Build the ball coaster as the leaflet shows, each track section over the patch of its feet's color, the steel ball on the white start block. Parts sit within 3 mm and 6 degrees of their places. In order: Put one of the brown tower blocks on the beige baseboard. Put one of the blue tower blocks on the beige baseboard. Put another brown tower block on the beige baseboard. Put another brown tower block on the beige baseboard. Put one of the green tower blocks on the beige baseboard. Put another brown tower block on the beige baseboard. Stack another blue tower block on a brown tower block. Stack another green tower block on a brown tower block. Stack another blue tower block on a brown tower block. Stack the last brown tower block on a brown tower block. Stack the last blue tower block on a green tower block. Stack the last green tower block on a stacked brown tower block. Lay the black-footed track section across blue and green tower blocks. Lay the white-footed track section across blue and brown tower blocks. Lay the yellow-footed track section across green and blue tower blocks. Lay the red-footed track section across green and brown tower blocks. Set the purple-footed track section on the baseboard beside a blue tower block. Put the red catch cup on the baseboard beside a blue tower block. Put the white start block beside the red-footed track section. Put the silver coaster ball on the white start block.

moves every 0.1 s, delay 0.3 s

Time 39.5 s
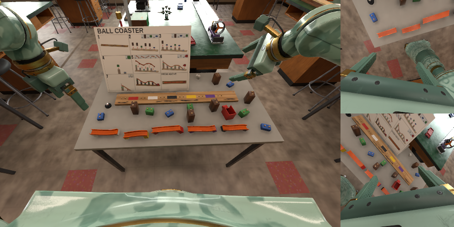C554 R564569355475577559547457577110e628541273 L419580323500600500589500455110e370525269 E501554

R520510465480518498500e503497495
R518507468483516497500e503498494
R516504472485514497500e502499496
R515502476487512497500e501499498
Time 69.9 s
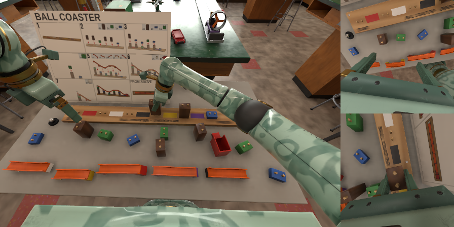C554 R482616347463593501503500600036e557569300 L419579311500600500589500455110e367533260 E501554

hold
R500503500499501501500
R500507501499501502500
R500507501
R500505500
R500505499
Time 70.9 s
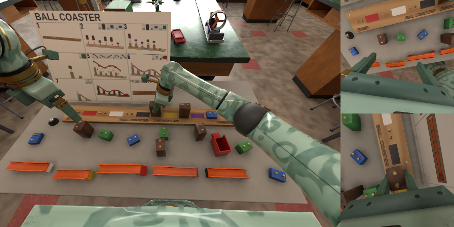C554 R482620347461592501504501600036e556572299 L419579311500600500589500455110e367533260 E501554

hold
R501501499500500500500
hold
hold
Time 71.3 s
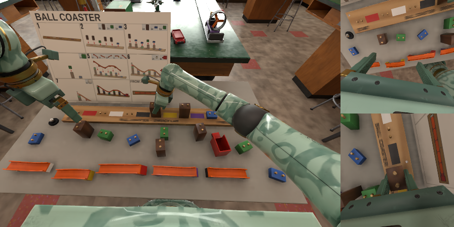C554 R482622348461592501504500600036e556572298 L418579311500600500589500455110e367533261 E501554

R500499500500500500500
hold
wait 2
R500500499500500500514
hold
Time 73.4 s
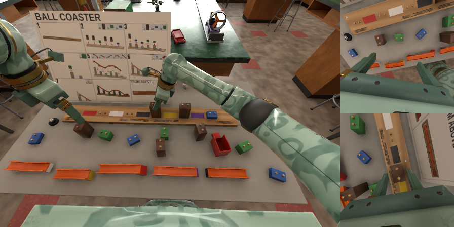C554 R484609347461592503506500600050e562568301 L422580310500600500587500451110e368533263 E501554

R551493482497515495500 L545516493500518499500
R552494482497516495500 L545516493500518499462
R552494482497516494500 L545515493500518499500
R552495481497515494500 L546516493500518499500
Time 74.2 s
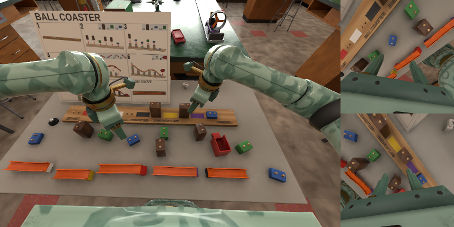C554 R526598332480597512549500587050e600559293 L460595305500600499550499413072e389542292 E501554

R552495480495515496500 L541520495501518499500
R552495480495516496500 L534523495501516499500
R551494480495516496500 L521522497500510499500e520525500
R550494480495516496500 L509518499
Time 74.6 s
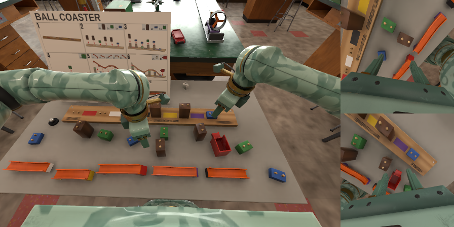C554 R549596324489599510568500573050e616552282 L480602302499600499523499403072e408549303 E501554

R548494481495515496500 L502510500
R545494482495513497500 L500503500
R535496486496511498500
R523498491497507499500
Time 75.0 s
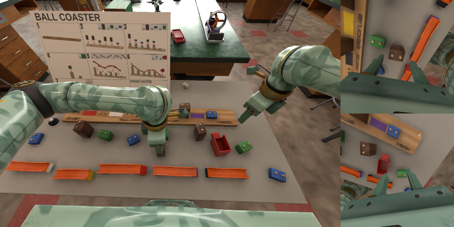C554 R571594315496600506584500555050e629545267 L491612301500600499507499400072e418558304 E501554

R511499495498503499500 L499500500
R503499498
hold
hold
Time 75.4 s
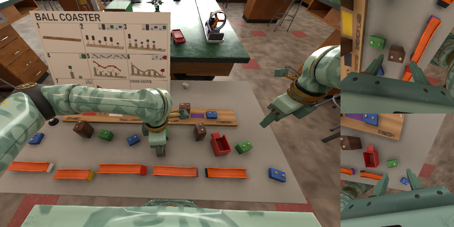C554 R586592310499600500591500541050e635541256 L491613301500600500508499400072e418559304 E501554

L500507500
L500516501500500501500
L500524501
L500528501501500501500
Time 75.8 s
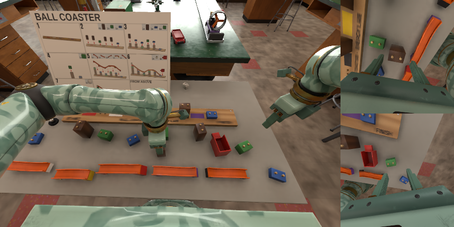C554 R587592309500600500592500540050e635541255 L491613301500600500508500400072e418559304 E501554

L499524500
L499516499
L500508499
hold
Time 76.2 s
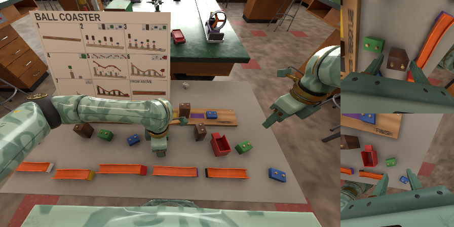C554 R587592309500600500592500540050e635541255 L491624301498600500508500400072e419566301 E501554

L500500500
L500500500500499500464
hold
hold
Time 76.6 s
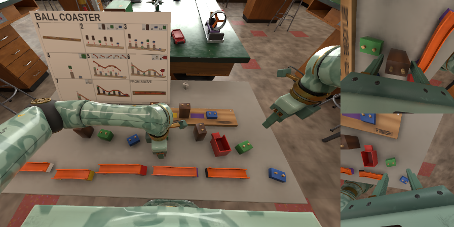C554 R587592309500600500592500540050e635541255 L491627301498600500508500400072e419569300 E501554

hold
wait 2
L499490499
L498480500
L491469503500499500500e491481505
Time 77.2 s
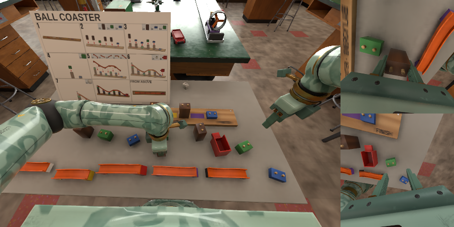C554 R587592309500600500592500540050e635541255 L491627301498600500509500400050e419569300 E501554

L482463508500495500500
L470467513500489500500
L459475518499484500500
L453485520499482500500
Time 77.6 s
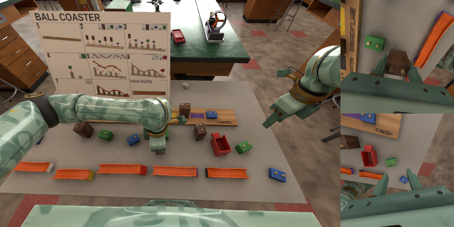C554 R587592309500600500592500540050e635541255 L489619302499600500509501400050e417563302 E501554

L451492521500482500500
L450496521500482501500
L450499522500481501500
L451500522500481500500
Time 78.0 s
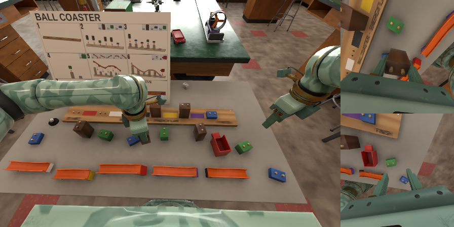C554 R587592309500600500592500540050e635541255 L472608309500600500531500405050e401553298 E501554

L451501522500482500500e475499475
L451501522501482501500
L450501522501482501500
L450501522501481500500
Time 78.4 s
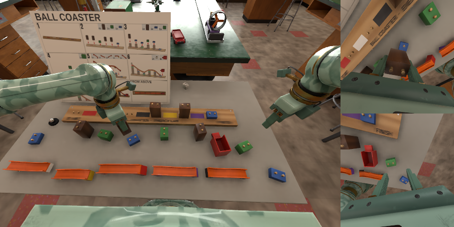C554 R587592309500600500592500540050e635541255 L450608319500600499556499417050e386550287 E501554

L451501521500481500500
L451501521500482500500
L451501522501482501500
L451501522501482501500
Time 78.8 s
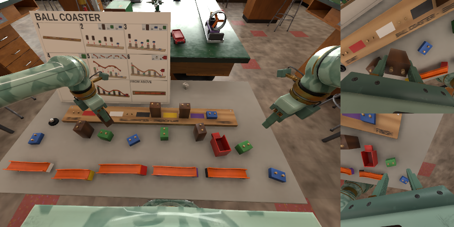C554 R587592309500600500592500540050e635541255 L428608329500600500577500437050e377549277 E501554

L451501522501482500500
L451501522501482500500
L452502522500482501500
L455507521500482501500
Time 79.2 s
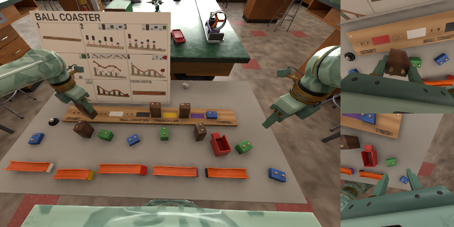C554 R587592309500600500592500540050e635541255 L406609338500600499592500461050e375547274 E501554

L460512518501484501500
L475516511501491501500
L491516505501497501500
L499510502
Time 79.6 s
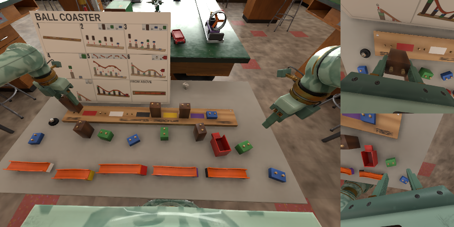C554 R587592309500600500592500540050e635541255 L385611348501600499599499488050e377548277 E501554

L501503500
hold
hold
L501500500
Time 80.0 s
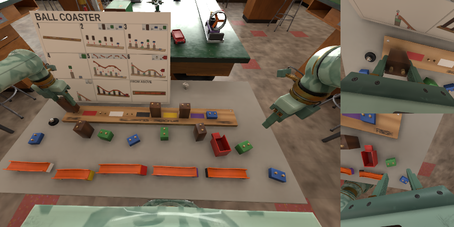C554 R587592309500600500592500540050e635541255 L378617351500600500600500497050e380551279 E501554

hold
hold
hold
hold
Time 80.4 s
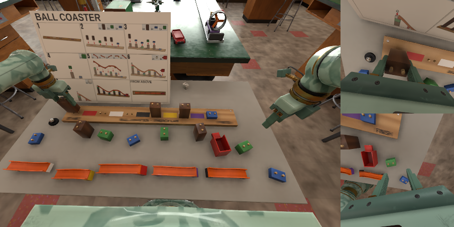C554 R587592309500600500592500540050e635541255 L378618351500600500600500497050e380551279 E501554

hold
L500498499
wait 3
L500503499
L500507498499500500500
L500507498
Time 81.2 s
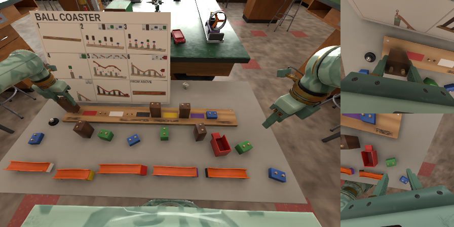C554 R587592309500600500592500540050e635541255 L378617351500600500600500497050e379551279 E501554

L500506499
L500505499
L500505499
L500504499
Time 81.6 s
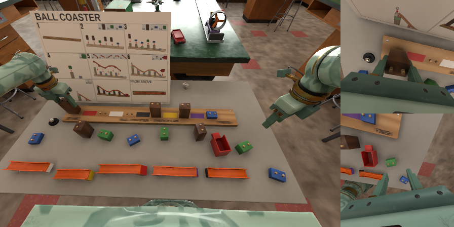C554 R587592309500600500592500540050e635541255 L378620350500600499600500496050e380552279 E501554

L500504500
hold
hold
hold
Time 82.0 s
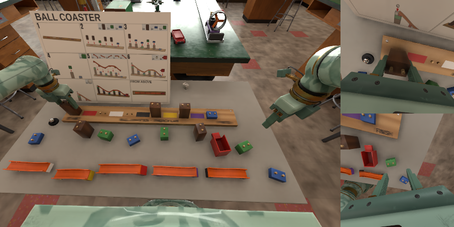C554 R587592309500600500592500540050e635541255 L378623350500600499600500497050e380553280 E501554

L501501499500500500514
hold
L500500500
hold
hold
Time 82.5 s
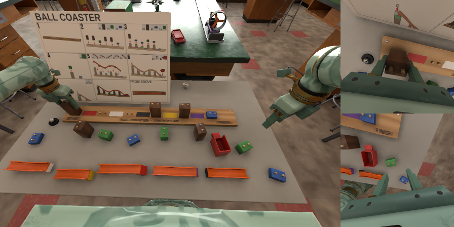C554 R587592309500600500592500540050e635541255 L378623350500600499600500497064e381553280 E501554

hold
L500491499
L501480499
L502467499
L506458497500501500500
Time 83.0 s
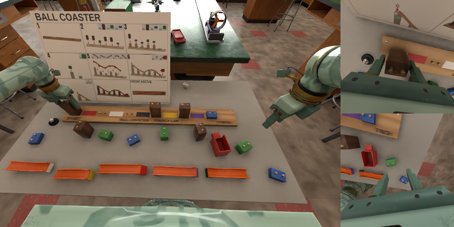C554 R587592309500600500592500540050e635541255 L378623350500600499600500497064e381553280 E501554

L518457494500506499500
L530461492500512499500
L540472489500516500500e496488498
L547482487499518500500e499491501
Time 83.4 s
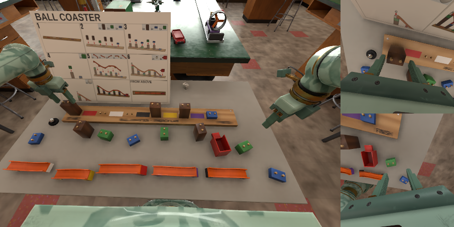C554 R587592309500600500592500540050e635541255 L379610350500600499600500496064e378548278 E501554

L550491486499519500500
L551497486499519500508
L551501486499519499500
L551504486500518499500
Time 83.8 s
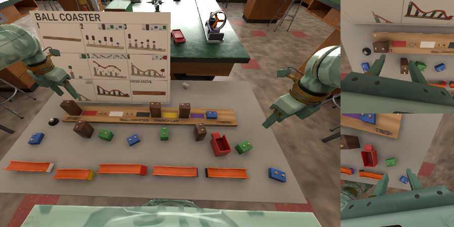C554 R587592309500600500592500540050e635541256 L396597346500600500596500474064e376543276 E501554

L551507485500518499500
L551508486499519500500
L550508486499519500500
L550508486500519499500
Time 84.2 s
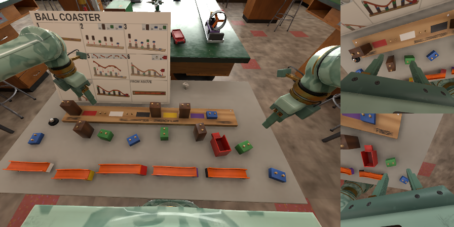C554 R587592309500600500592500540050e635541255 L418597340499600500585501448072e378544279 E501554

L550508486500518499500
L550508486500518499500
L550507486500518500500
L549507487500518500500
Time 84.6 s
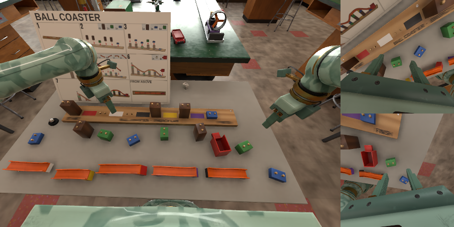C554 R587592309500600500592500540050e635541255 L440601334499600500566500425072e385547287 E501554

L549508487500519499500
L549509486500519499500
L549511486500518499500
L547516487500517499500
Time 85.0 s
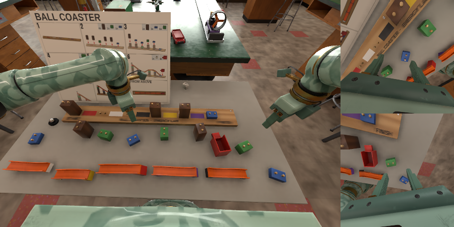C554 R587592309500600500592500540050e635541255 L463605328499600500543500410072e398551297 E501554

L540523489500516499500e535524505
L532528491501514499500
L518526495501508499500
L506521498
